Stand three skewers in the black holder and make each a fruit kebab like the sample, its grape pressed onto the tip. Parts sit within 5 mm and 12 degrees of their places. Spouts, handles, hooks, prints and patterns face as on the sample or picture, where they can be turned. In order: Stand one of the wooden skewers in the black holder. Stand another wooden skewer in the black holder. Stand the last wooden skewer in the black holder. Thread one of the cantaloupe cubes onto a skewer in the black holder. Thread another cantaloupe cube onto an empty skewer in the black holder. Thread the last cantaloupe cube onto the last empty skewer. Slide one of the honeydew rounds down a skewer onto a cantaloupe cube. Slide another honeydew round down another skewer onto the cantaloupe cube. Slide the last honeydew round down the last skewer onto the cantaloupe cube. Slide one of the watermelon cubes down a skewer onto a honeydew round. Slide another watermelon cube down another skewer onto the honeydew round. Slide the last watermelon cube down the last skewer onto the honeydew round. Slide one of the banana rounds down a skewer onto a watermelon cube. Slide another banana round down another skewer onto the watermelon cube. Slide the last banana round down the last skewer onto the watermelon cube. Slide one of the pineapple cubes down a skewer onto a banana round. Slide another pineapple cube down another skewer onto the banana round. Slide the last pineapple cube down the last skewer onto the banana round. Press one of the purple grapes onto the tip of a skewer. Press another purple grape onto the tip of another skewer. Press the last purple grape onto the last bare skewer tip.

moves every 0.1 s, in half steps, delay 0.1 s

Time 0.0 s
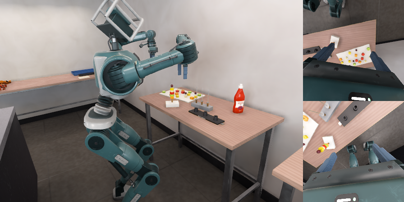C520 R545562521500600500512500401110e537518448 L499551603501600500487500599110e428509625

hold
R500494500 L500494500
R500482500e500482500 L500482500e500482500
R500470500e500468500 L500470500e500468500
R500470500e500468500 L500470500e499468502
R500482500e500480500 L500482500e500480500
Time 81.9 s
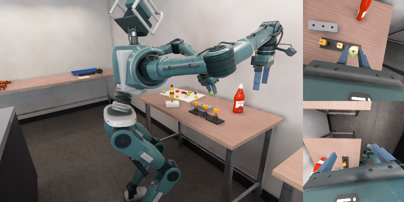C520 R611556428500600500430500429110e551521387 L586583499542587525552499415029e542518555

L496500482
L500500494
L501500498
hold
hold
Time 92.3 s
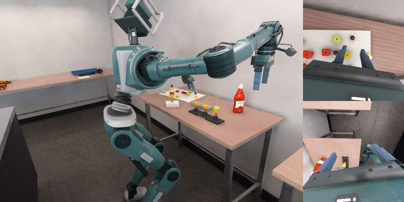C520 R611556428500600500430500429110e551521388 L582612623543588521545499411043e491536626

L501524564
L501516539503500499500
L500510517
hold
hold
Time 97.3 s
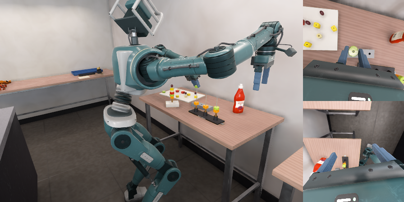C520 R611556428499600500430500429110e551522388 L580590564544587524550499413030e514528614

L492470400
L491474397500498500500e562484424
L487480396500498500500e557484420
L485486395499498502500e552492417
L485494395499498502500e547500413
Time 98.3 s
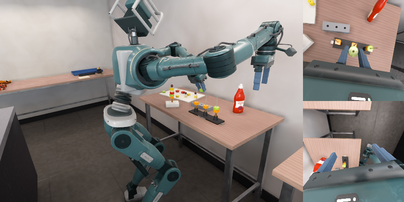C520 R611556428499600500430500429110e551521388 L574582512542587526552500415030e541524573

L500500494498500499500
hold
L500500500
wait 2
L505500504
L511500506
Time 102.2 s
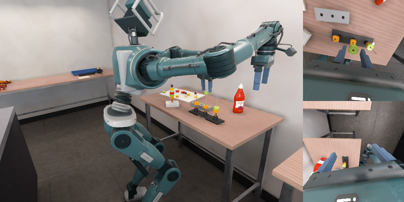C520 R611556428500600500430500429110e551521388 L582585516507600503552499415042e539532578

L501500498494500511500
L500500500498500506500
hold
hold
L500500500498500499470
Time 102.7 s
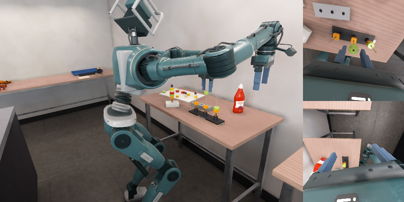C520 R611556428500600500430500429110e551521388 L582585516500600499552499415042e540533578

hold
hold
hold
hold
hold
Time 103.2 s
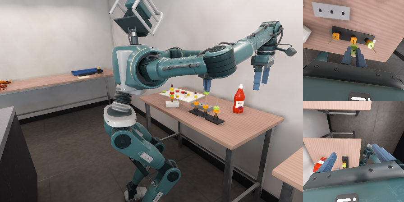C520 R611556428499600500430500429110e551521388 L582585516500600498552498415012e539533578

hold
L500504500
L500508500
L500516500
L499528502
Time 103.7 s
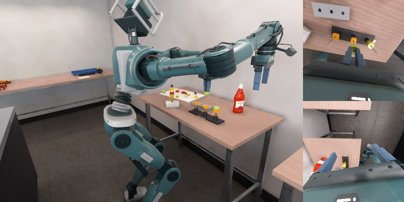C520 R611556428500600500430500429110e551521388 L582585515500600498552498415012e539534578

L501552503
L501572503
L499580502
L499578502
L497566501
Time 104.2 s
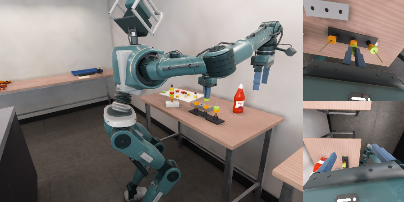C520 R610556428500600500430500429110e551521387 L582598516500600498552498415012e539539578

L499552502
L499538502
L499530502
hold
L499520502
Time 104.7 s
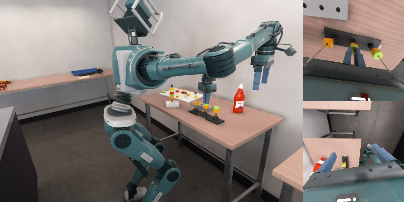C520 R610556428500600500430500429110e551521387 L582605516500600498552498415012e539544578

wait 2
L499508502
L500496500
L497492497
L491490495
L481484489
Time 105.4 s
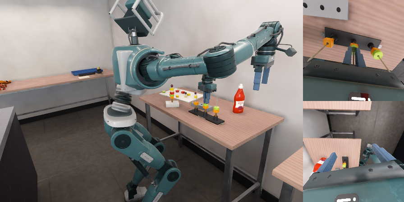C520 R611556428499600500430500429110e551522388 L582604515500600498553499415012e539543577

L469478485
L460476494
L455478514503500499530
L451480544
L448484571501500496500
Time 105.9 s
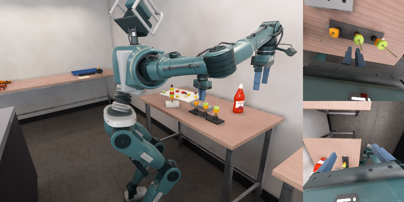C520 R611556428499600500430500429110e551521388 L573599514501600499552499415012e538541581

L450488589502500494500
L456490597504502495500
L463494599506502496500
L468498603506502494500e430486579
L472502605507502492500e423486575
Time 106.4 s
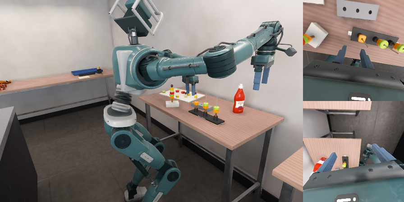C520 R611556428499600501430500429110e551521388 L560595538506600502552498414042e524538604

L477502604505502491500
L480504605505502491500
L480506605507502492500
L482504606507502492500
L482504606505502491500
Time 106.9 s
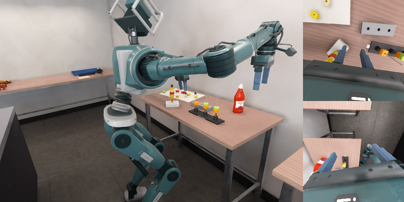C520 R611556428499600500430500429110e551521387 L554596567515599507550499413042e500536623

L480504605506502489500
L477504604506502489500
L470508600505502491500
L462514597507502492500
L458522596508502490500
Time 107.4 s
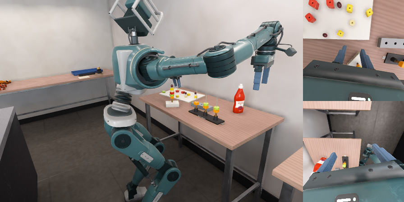C520 R611556428499600500430500429110e551521387 L547598596524596512548498412042e471536630

L458528596506502489500
L459532594505502491500
L462534593505502493500
L462536593505500493500
L462536593503500492500e450496485
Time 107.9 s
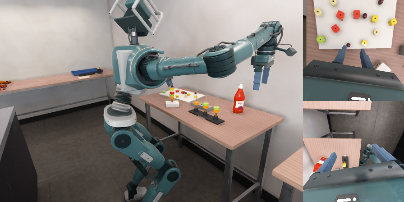C520 R611556428499600500430500429110e551521387 L535605622533593516546499411042e446534628

Re502504501 L462536591503502492500e458500486
L464536587504502495500e472500490
L471530572503500497500
L477528555501500498500
L486518533
